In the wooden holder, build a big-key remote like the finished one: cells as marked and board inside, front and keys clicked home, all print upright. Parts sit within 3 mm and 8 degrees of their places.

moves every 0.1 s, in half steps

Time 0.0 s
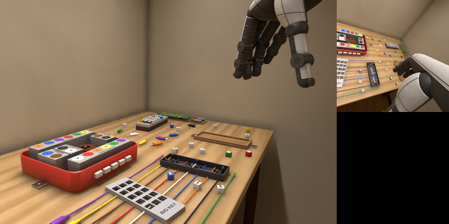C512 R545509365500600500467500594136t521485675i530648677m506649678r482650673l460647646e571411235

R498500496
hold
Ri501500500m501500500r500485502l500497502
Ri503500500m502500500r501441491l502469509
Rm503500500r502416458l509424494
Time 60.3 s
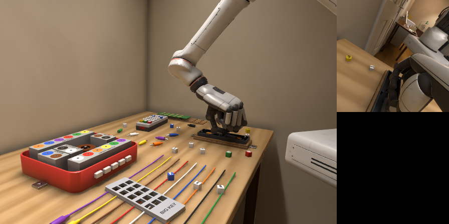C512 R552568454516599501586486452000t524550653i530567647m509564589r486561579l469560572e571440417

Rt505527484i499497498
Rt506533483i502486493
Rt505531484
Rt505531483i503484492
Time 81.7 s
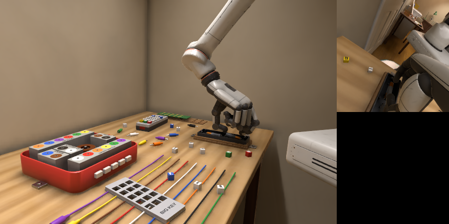C512 R556566453503600503587499451022t524536654i524598656m509562605r486557594l470555584e579431413

Rt499498499i499504500
Rt499498500
hold
Rt500498501
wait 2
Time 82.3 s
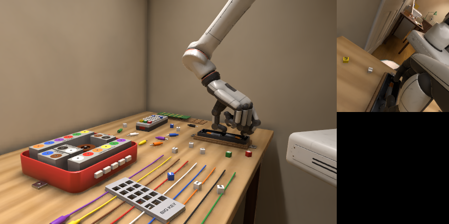C512 R556566453503600503587499451026t523533654i523600657m509562605r486557594l470555584e579431413

hold
R502498500500500502500
R502500500498498504500
R502504500
R502506498
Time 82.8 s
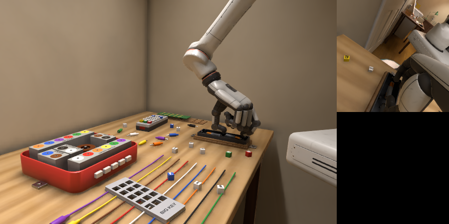C512 R556567453501600502588500452026t523533654i523600657m509562605r486557594l470555584e580431414

R502506498
R502504498
R502502500
hold
hold
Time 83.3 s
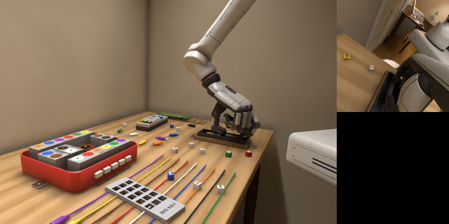C512 R555568453501600502588500452026t523533654i523600657m509562605r486557594l470555584e579432414

hold
R500500498508502494500
R498500496512502488500
R500500496510500490500
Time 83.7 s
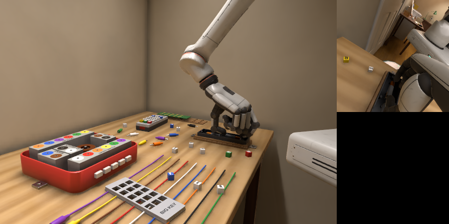C512 R555568453507599508587498451026t523533654i523600657m509562605r486557594l470555584e577433413

R502500498504500496500
R502500500
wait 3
Rt501505500i501495500
Ri501496499m500500499r500500499
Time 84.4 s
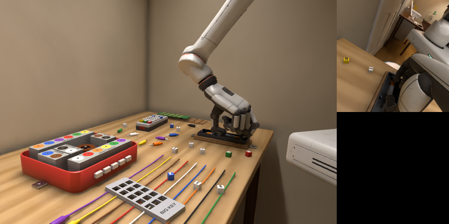C512 R555569453508599509587497451024t524534655i524599657m509562605r486557594l470555584e576433413

Rt500503500i500499500m500501500r499500500
Rt500505499i500495498m500500499r500500499l500500499
Rt500510497i501490496m500500496r500500496l500501497
Rt501515495i502486494l501501496
Rm500500495r500500496l501501496
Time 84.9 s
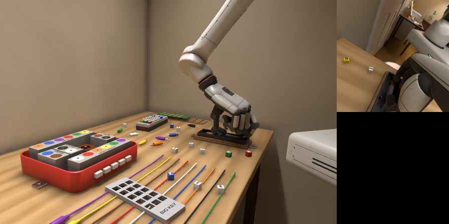C512 R555569453508599509587497451024t523535655i523599657m509562601r486557590l470556581e576433413

Rm500500495r500500496l501501496
Rr500500496
Rm500500496r500501496l500501497
Rm500500496r500501496l500501497
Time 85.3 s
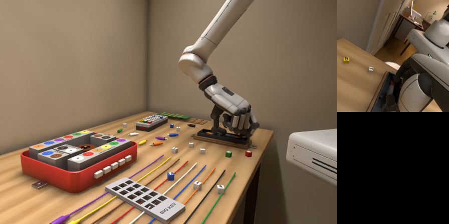C512 R555569453508599509587497451024t523535655i523599657m509562596r486558585l470558577e576433413

hold
Rm500500496r499501496l500501497
R502498498500500502500m500501496l500501497
R504498498502500504500
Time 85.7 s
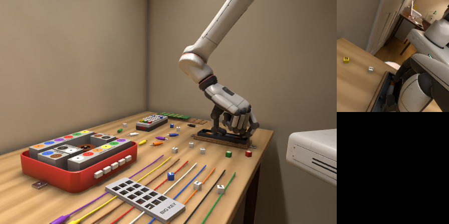C512 R555569453507599509587498451024t523535655i523599657m509562591r486558581l469559573e576433413

R504498498504500506500m500502498r500502498
R504496498504500508500
R504496498506500510500
R504496498506500512500
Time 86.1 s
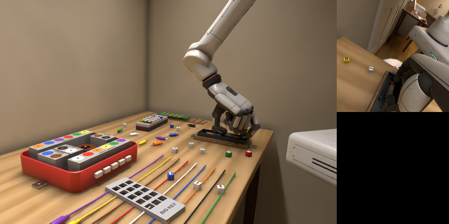C512 R555568453501599513587506451025t523535655i523599656m509564589r486560579l469559572e579430411

R504496498506500510500
R504496498504500508500
R504496498502500506500
R504496500502500504500
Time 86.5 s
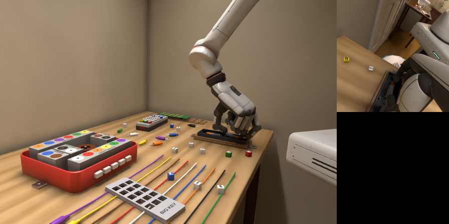C512 R555568453495599516587512451025t523535655i523599657m509564589r486560579l469559572e583427409

R502498500
hold
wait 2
R500498500
R500496502
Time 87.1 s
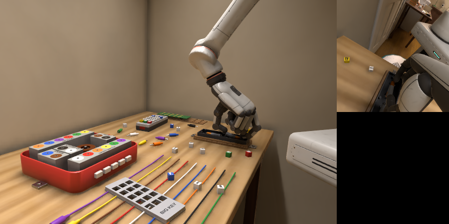C512 R555568453495599516587512451025t523535655i523599657m509564589r486560579l469559572e583427409

R500496502
R500494500
R500492498
R502488500
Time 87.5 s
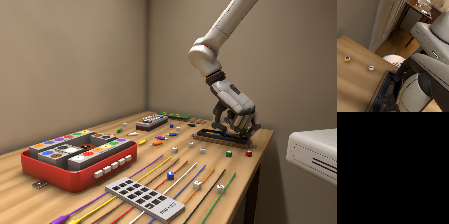C512 R555567453495599516587512451025t523535655i523599657m509564589r486560579l469559572e583427408

R502486500
R502486500
R502486500
hold
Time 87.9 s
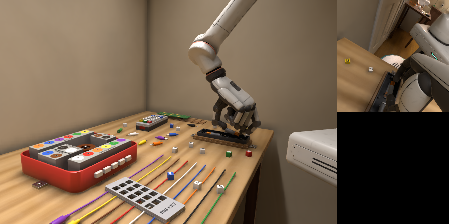C512 R555564453495599516587512451025t523535655i523599657m509564589r486560579l469559572e584425407

hold
hold
R502498498
R502496500
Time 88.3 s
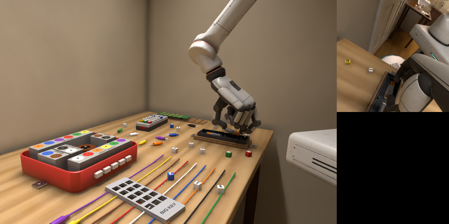C512 R555564453495599516587512451025t523535655i523599657m509564589r486560579l469559572e584425407

R504488502500496500500
R504478508500490500500
R508470520498476502500
R510472536498460502500
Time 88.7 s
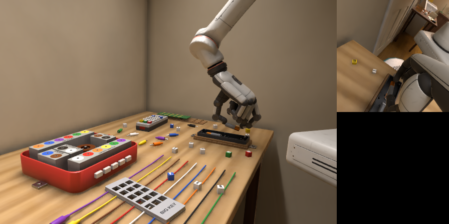C512 R555559456492599514592513464025t523535655i523599657m509564589r486560579l469559572e587424406

R512482546498446502500
R512494552498440502500
R514498554498436500500
R512498556498436500500
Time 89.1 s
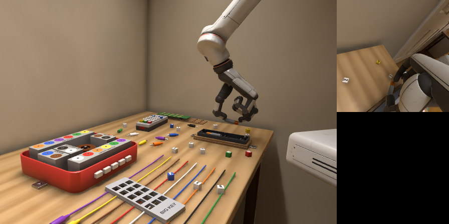C512 R557558468486599505599514508025t523535655i523599657m509564589r486560579l469559572e591421405

R512498556498438500500
R512498556498436500500
R512498554498436500500
R510498554500438500500
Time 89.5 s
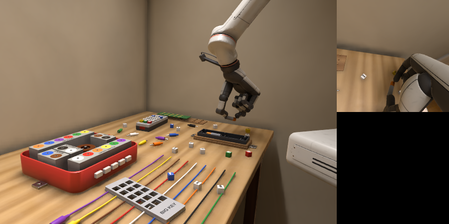C512 R559558479485599495584515552025t523535655i523599657m509564589r486560579l469559572e595420405

R508498556500438498500
R510498554500436498500
R508498552500440498500
R508498548500444498500
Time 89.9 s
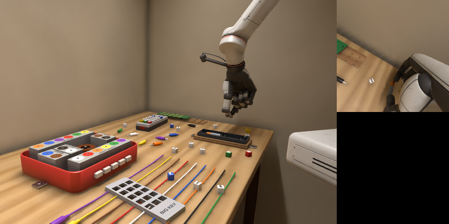C512 R561558491492599486551516584025t523535655i523599657m509564589r486560579l469559572e599419407

R506498536500458500500
R506498520502474500500
R502498508t503515495i502486496r499501500
R502498502
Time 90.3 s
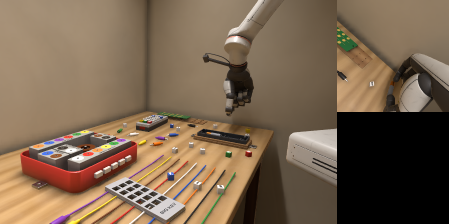C512 R562558495495599485536516592025t524535655i523599657m509564589r486560580l469559572e601419408

hold
hold
B499500500
B493504500
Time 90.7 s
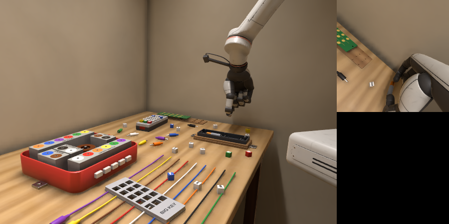C512 R562558495494599485536516592025t524535655i523599658m509564589r485561580l469559572e601419408

B481510500
B467517499
B456522499
B451525499
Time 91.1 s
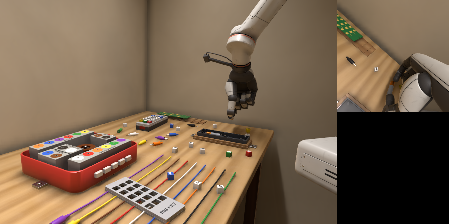C512 R560558477494599485537516592025t524535655i523599658m509564589r485561580l469559572e599419394

B450525499
R500500502 B453524499
B461521500
B471515500
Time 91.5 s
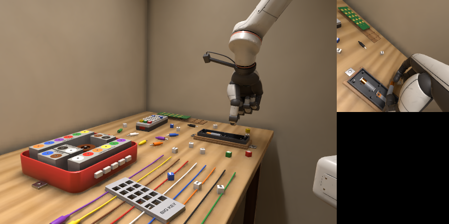C512 R557558456494599486537515592025t524535655i523599658m509564589r485561580l469559572e596419372

B485508500
hold
hold
R502500502498498500500
